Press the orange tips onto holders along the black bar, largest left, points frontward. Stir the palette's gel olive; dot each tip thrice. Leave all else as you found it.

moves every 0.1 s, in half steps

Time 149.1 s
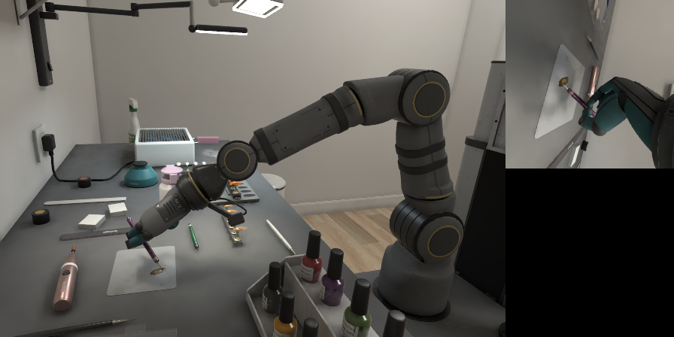C518 R453574378441571539445500417000t515529590i516545591m506538554e566511396

R477500488
R480498480
R494500480
R505500488
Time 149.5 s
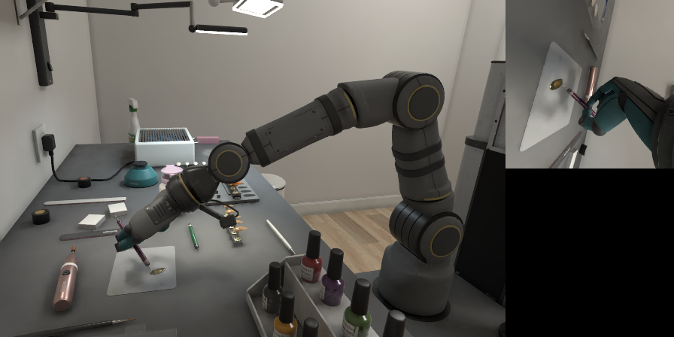C518 R451574375441571539445500417000t515529590i516545591m506538554e563512394

R518500502
R523500514
R518498522
R508500521
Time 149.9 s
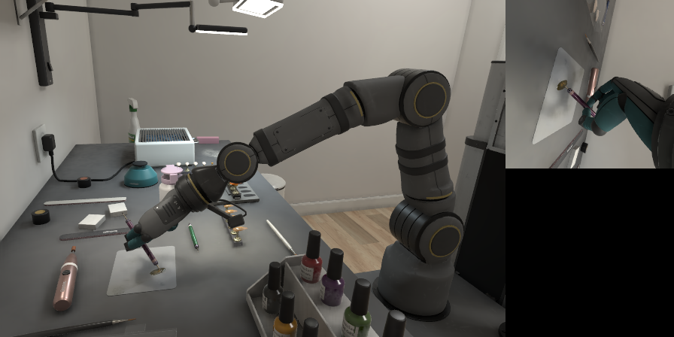C518 R454574377441571539445500417000t515529590i516545591m506538554e566511395

R491500513
R480500500
R477500486t500503499i501495497
R480498478
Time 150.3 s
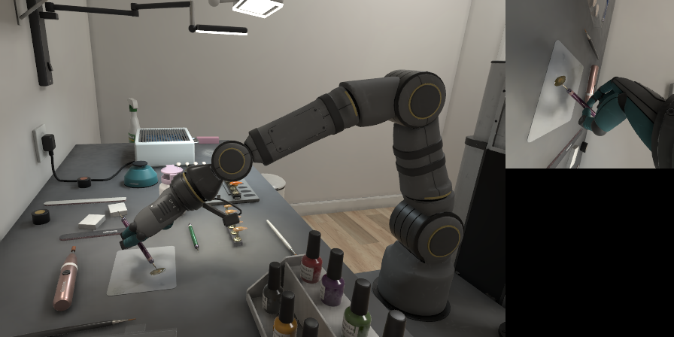C518 R451574377441571539445500417000t515529590i516545591m506538554e564512395

R494500480
R505500490
R518500502
R523500514
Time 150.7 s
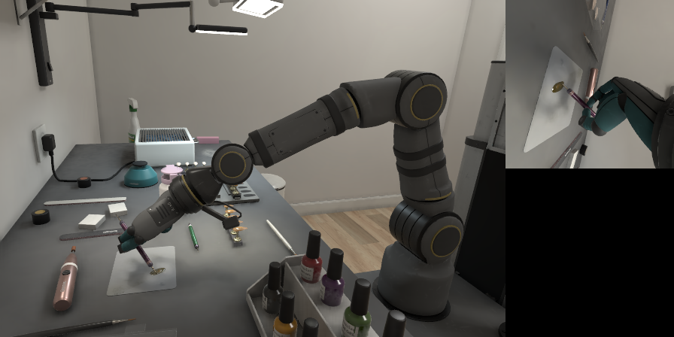C518 R452574375441571539445500417000t515529591i516545591m506538554e564512394

R518498520
R506500522
R491500513
R480500500
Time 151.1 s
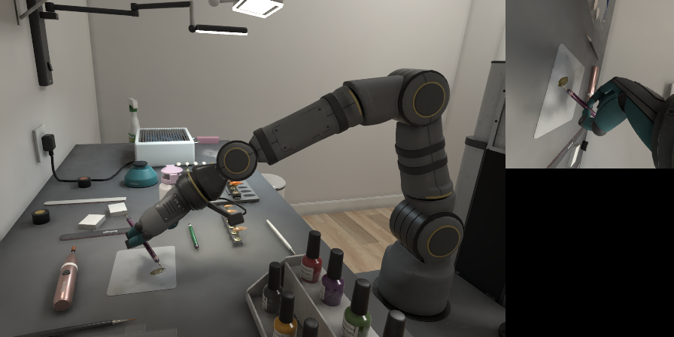C518 R453574378441571539445500417000t515529591i516545591m506538554e566511396

R477500486
R480498480
R494500480
R505500488
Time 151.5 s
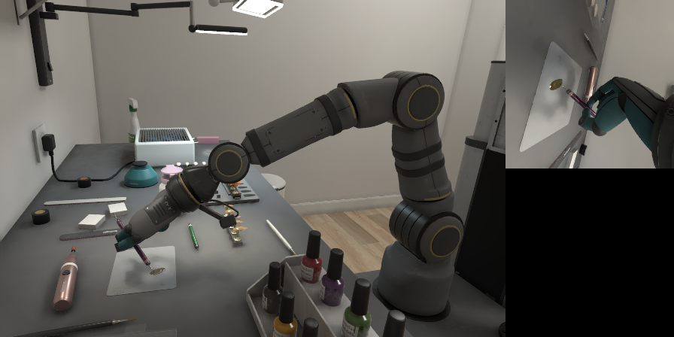C518 R451574375441571539445500417000t515529591i516545591m506538554e563512394

hold
R506500499
hold
hold
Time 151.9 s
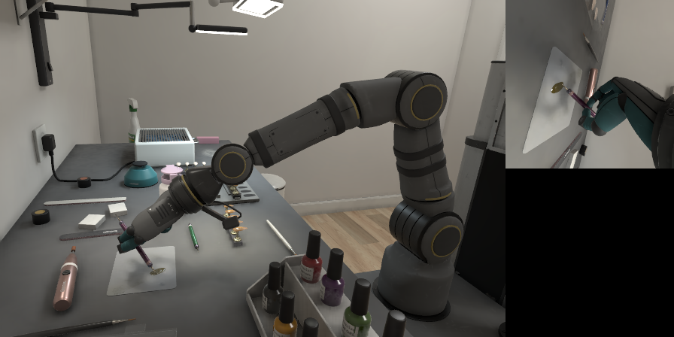C518 R452574375441571539445500417000t515529591i516545591m506538554e564512394

hold
R509500509
R516500517
R516500523
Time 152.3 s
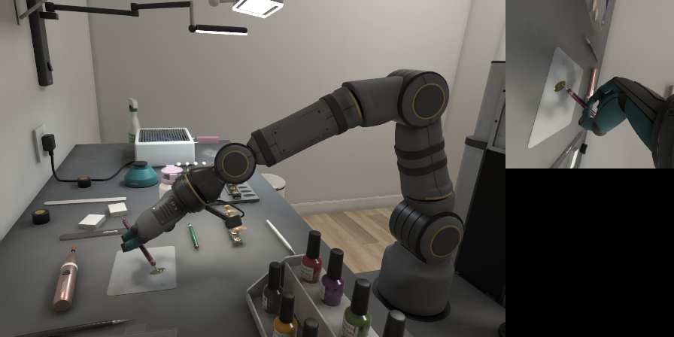C518 R453574376441571539445500417000t515529591i516545591m506538554e565512394

R508500521
R491500513
R480500500
R477500486
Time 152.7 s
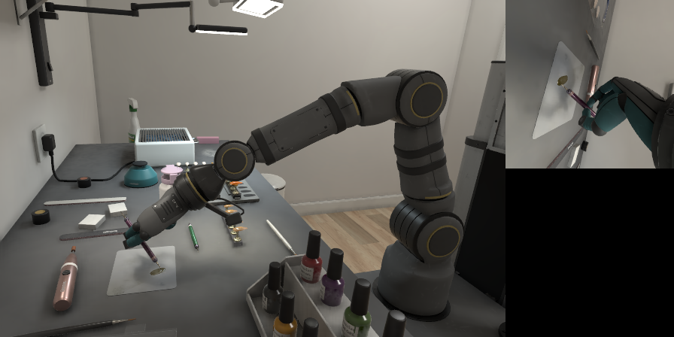C518 R453574378441571539445500417000t515529591i516545591m506538554e565512396

R480498478
R494500480t501504498i501496498
R507500489
R518500502
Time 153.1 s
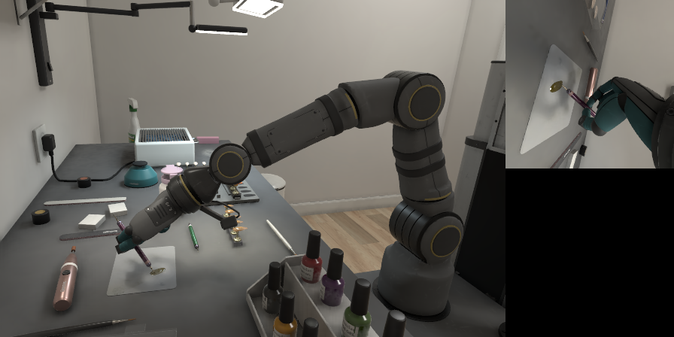C518 R451574375441571539445500417000t515529590i516545591m506538554e564512394

R524500516
R516498523
R508500521
R491500511
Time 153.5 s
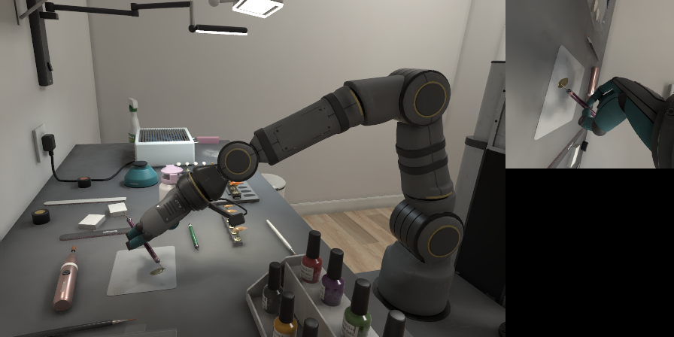C518 R454574378441571539445500417000t515529590i516544591m506538554e566511396

R480500500
R477500486
R480498478
R494500480
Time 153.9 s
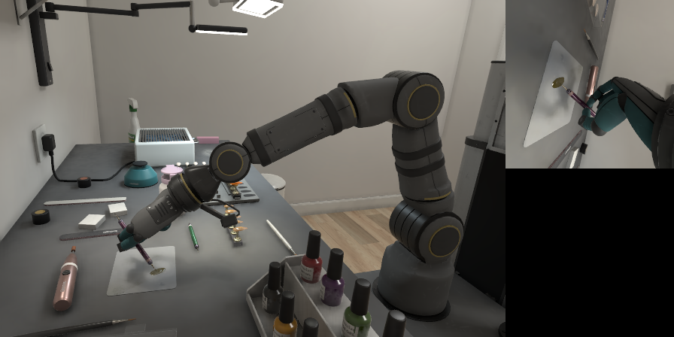C518 R451574376441571539445500417000t515529590i516544591m506538554e564512395

R507500487
R518500502
R524500516
R516498523
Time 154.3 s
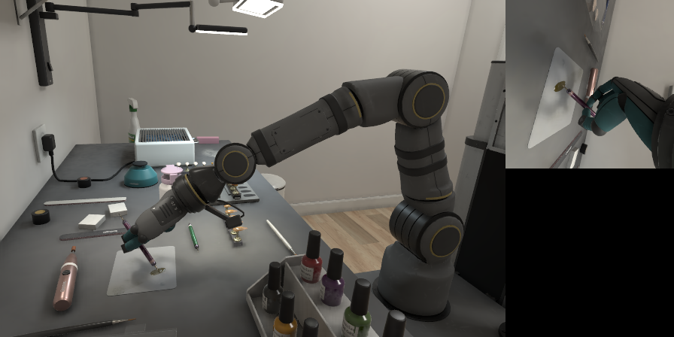C518 R453574376441571539445500417000t515529590i516544591m506538554e565512394

R506500522
R491500511
R480500500
R477500486
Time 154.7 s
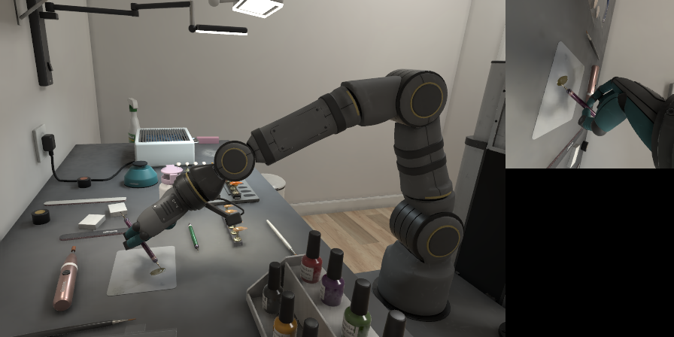C518 R452574378441571539445500417000t515529590i516544591m506538554e565512396

R480498480
R494500480
R507500487
R518500502
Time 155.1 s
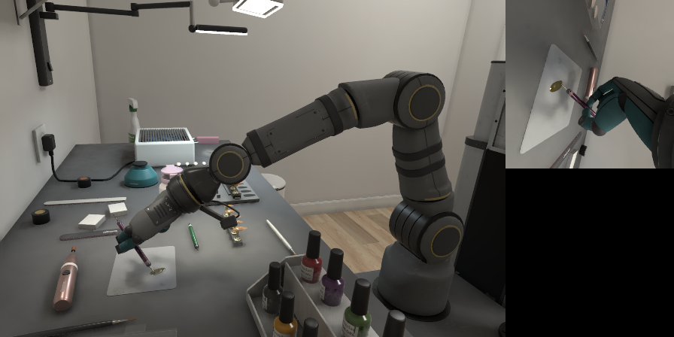C518 R451574375441571539445500417000t515529590i516544591m506538554e564512394

R523500514
R518498522
R508500521
R491500513
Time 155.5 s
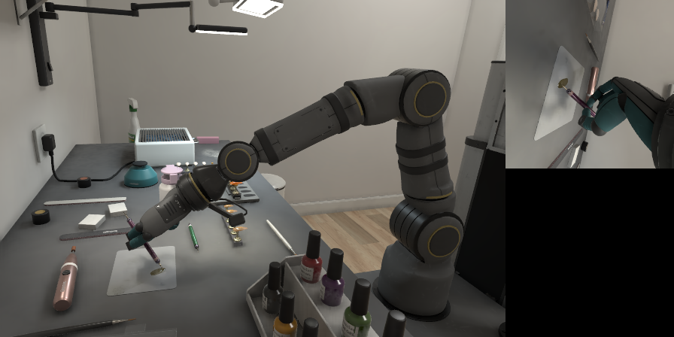C518 R454574378441571539445500417000t515529590i516544591m506538554e566511396

R480500500
R477500486
R480498478
R494500480
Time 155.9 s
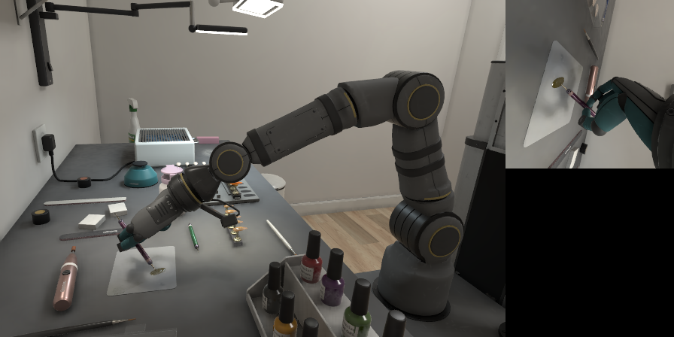C518 R451574376441571539445500417000t515529590i516544591m506538554e564512395

R507500487
R518500504
R524500516
R516498523
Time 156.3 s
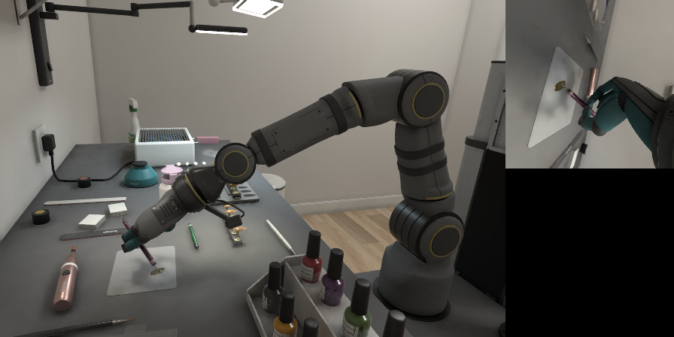C518 R453574376441571539445500417000t515529590i516544591m506538554e565512395

R506500520
R491500511
R480500500
R477500486
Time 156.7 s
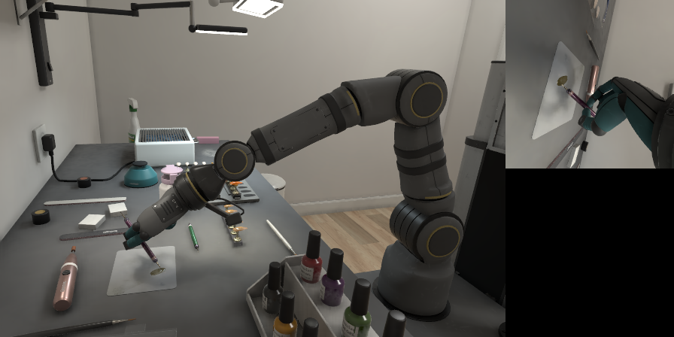C518 R452574378441571539445500417000t515529590i516544591m506538554e565512396

R480498480
R494500480
R507500489
R518500502
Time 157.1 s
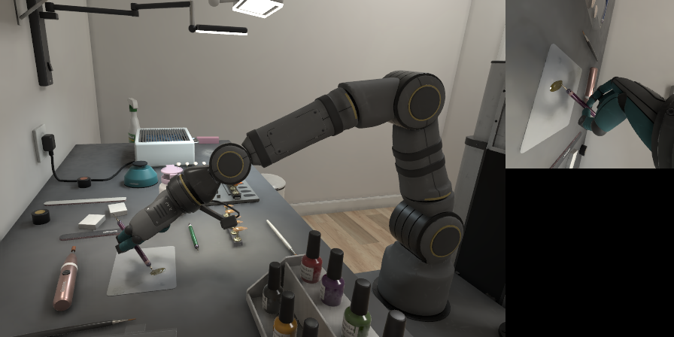C518 R451574375441571539445500417000t515529590i516544591m506538554e564512394

R523500514
R518498520
R508500521
R491500513
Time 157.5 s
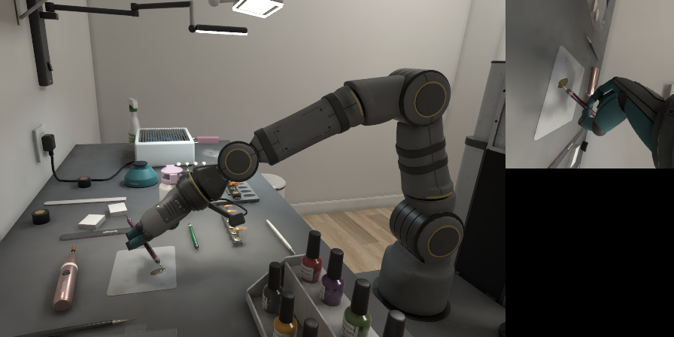C518 R454574378441571539445500417000t515529590i516544591m506538554e566511396

R480500500
R477500486
R480500478
R494500480
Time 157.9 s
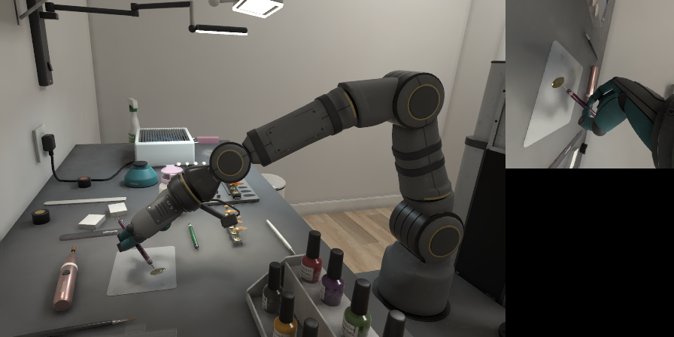C518 R451574376441571539445500417000t515529590i516544591m506538554e564512395

R505500488
R510500495
hold
hold
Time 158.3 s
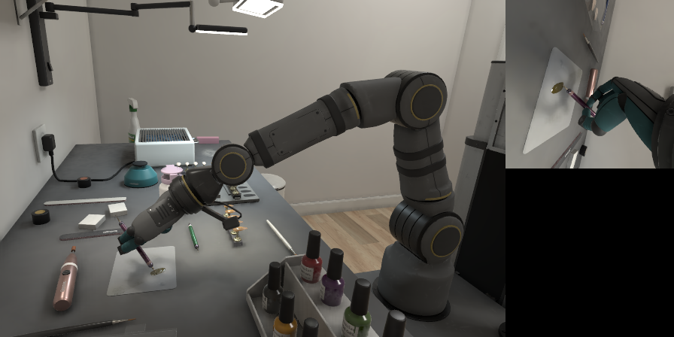C518 R452574375441571539445500417000t515529590i516544591m506538554e564512394

hold
R509498509
R516498517
R516498523
R506500522
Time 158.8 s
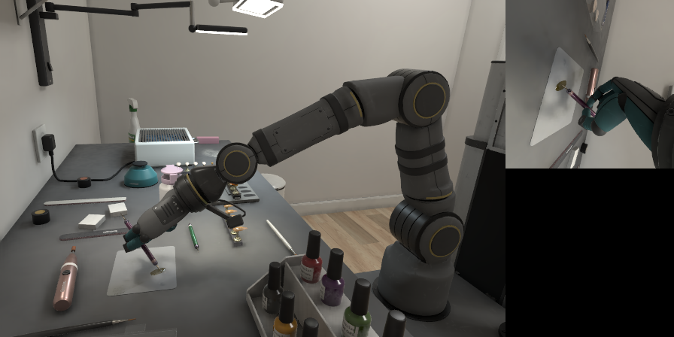C518 R454574377441571539445500417000t515529590i516544591m506538554e566511395

R491500513
R480502500
R477500486
R480500478
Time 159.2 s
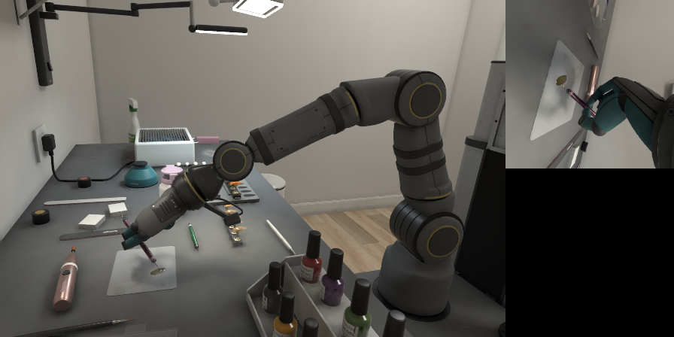C518 R452574377441571539445500417000t515529590i516544591m506538554e564512395

R494500480t500505498i500497499
R507500487
R518500502
R523500514
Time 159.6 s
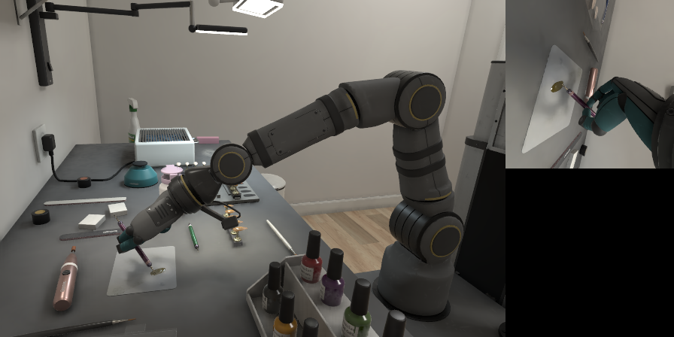C518 R452574375441571539445500417000t515529590i516545592m506538554e564512394

R518498522
R508500521
R491498511
R480500500
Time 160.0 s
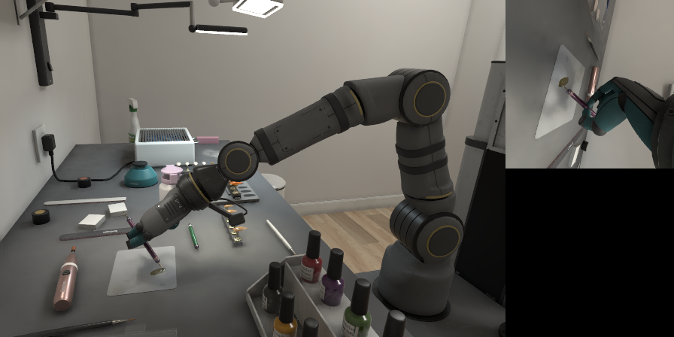C518 R454574378441571539445500417000t515529590i516545592m506538554e566511396

R477500486
R480500480
R494500480
R505498490
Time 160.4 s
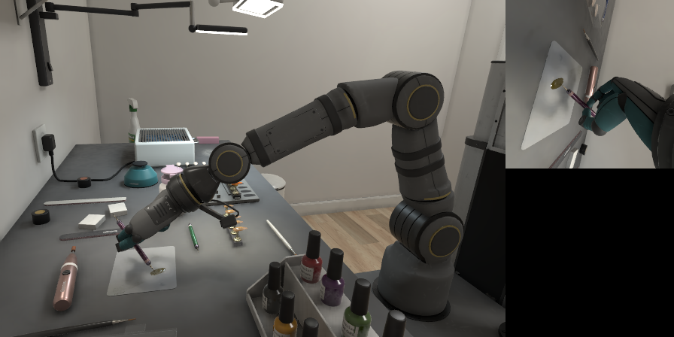C518 R451574376441571539445500417000t515529590i516545592m506538554e563512394

R518500502
R523500514
R518500520
R506500522
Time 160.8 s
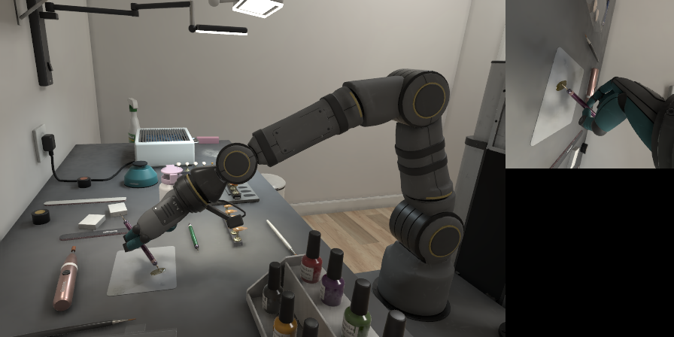C518 R454574377441571539445500417000t515529590i516545592m506538554e566511395

R491500511
R480500500
R477500488
R480498480
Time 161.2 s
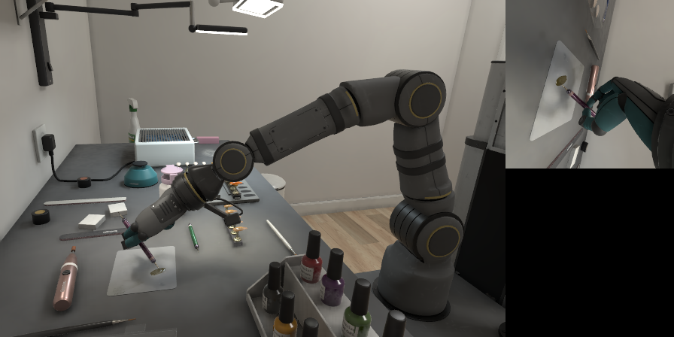C518 R452574377441571539445500417000t515529590i516545592m506538554e564512395

R494500482
R507498491
R512500503
R509498509
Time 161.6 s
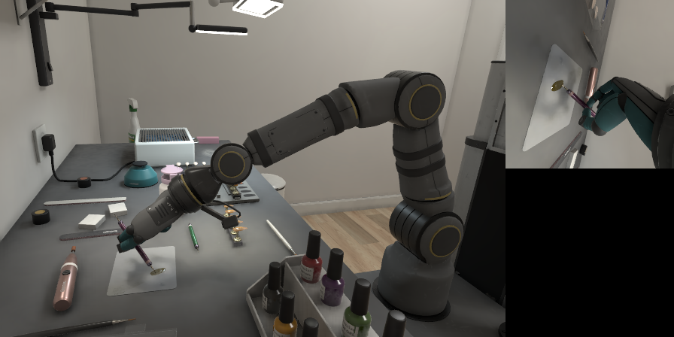C518 R451574375441571539445500417000t515529590i516545592m506538554e564512394

R503494510
R501488508
R500482502
R500478502
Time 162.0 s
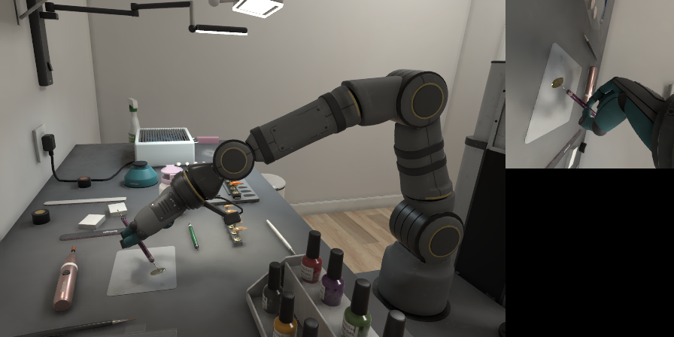C518 R452573377441571539445500417000t515529590i516545592m506538554e565512395

R500482500
R500486500
hold
hold
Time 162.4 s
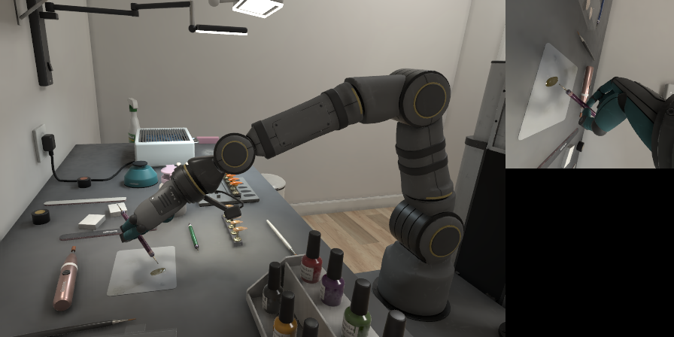C518 R452570376441571539445500417000t515529590i516545592m506538554e566511395

hold
R498500502
hold
hold
Rt501504499i501496498
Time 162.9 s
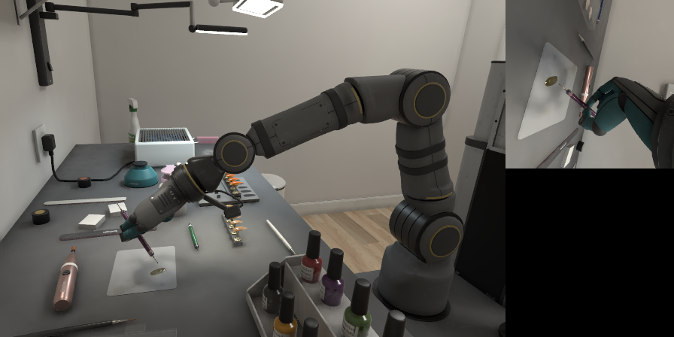C518 R452570377441571539445500417000t515529590i516545592m506538554e566511395

hold
hold
R502480504500502500500
R507462513
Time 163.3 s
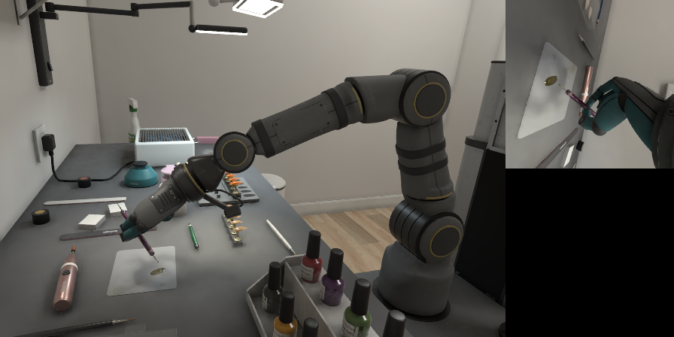C518 R452570377441571539445500417000t515529591i516545592m506538554e566511395

R524454548500508500500
R542464587500514500500
R559472623500522500500
R567478643500526500500
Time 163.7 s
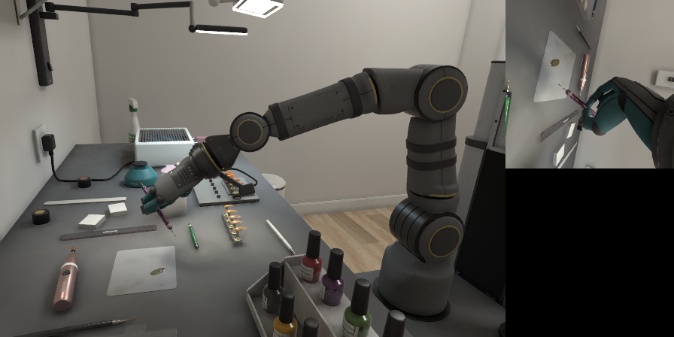C518 R458563388443571543440500420000t515529591i516545592m506538554e574509398

R568480655500528498500
R563480659500528498500
R555478664502530498500
R547476664502530498500
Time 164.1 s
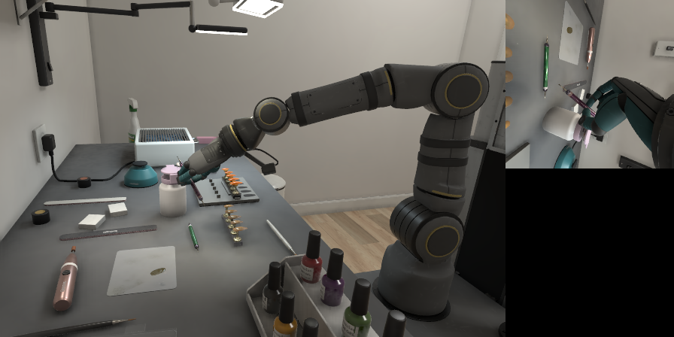C518 R470559416452571552426500432000t515529591i516545592m506538554e585508401

R541476665502532500500
R537478667500532500500
R533484668500532500500
R527490670500532500500
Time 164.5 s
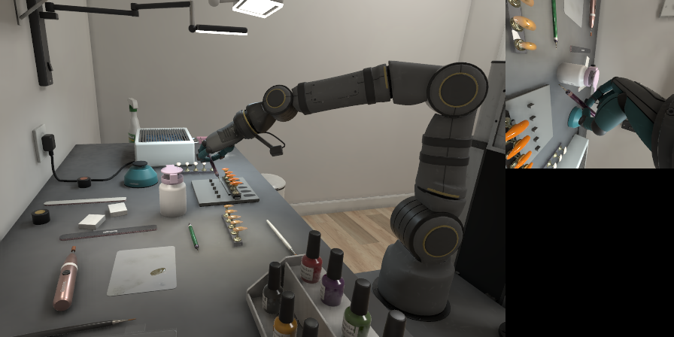C518 R476556444462571559416500446000t515529591i516545592m506538554e587508403

R519500671500534500500
R513506671502534500500
R507512664502534500500
R504516652502530500500e409518512
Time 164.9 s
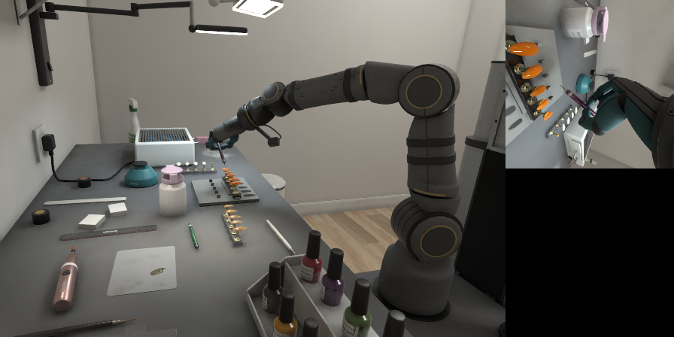C518 R479557471474571565407500463000t515529591i516545592m506538554e577509404

R503518620502524500500
R500518584500516500500
R500512546502510500500
hold
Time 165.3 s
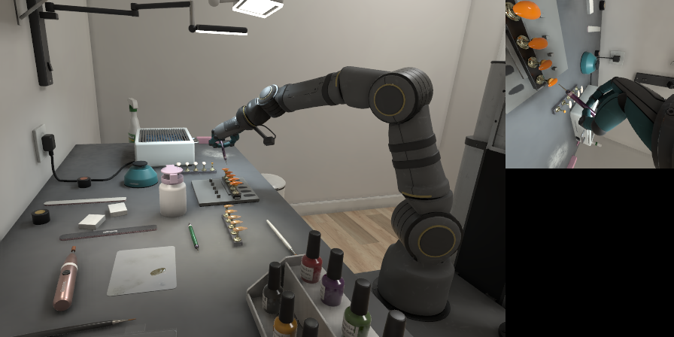C518 R479560485480571568404500471000t515529591i516545592m506538554e566512406

hold
hold
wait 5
R500504498
R500506498
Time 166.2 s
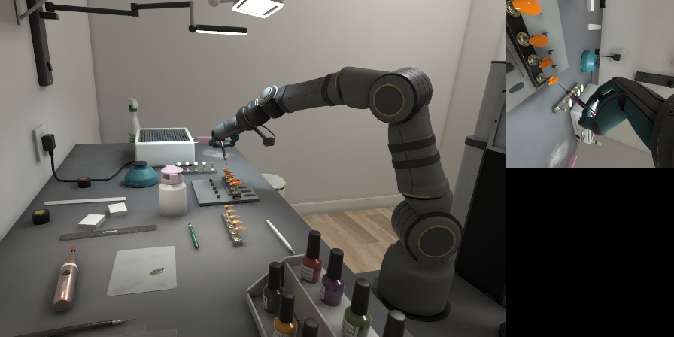C518 R479560485480570568404500472000t515529591i516545592m506538554e565512406

R500510498
R500510498
R498512502
R497514508
